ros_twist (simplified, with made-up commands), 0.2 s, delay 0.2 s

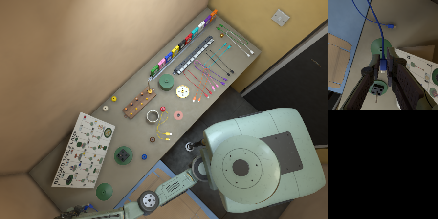R 880 60 261, 0 0 -100, 82 -57 0, 12. Base. Camera 431 -101 1440, -7 -22 -97, -97 24 1

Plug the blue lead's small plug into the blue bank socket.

twist: {linear: {x: -0.018, y: 0.010, z: 0.130}, angular: {x: 0.07, y: -0.28, z: -0.31}}
gripper: {position: 0.007}
cmd_vel: {linear: {x: 0.000, y: 0.000}, angular: {z: 0.00}}
